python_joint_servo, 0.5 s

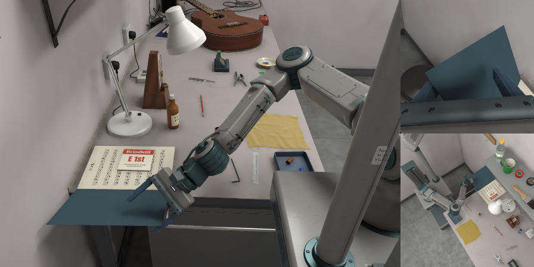R joints -17 88 65 123 -157 28 -151, 110 538 80, -33 74 -58, 56 65 52, 91. Torso joints 563. Camera -464 377 756, 81 3 -59, 4 -100 1
arm.servo_j([-0.299, 1.540, 1.133, 2.143, -2.748, 0.491, -2.634])
arm.gripper.move(0.091)
torso.move(0.563)

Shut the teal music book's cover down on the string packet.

arm.servo_j([-0.082, 1.499, 1.299, 2.215, -2.560, 0.425, -2.459])
arm.gripper.move(0.050)
torso.move(0.564)
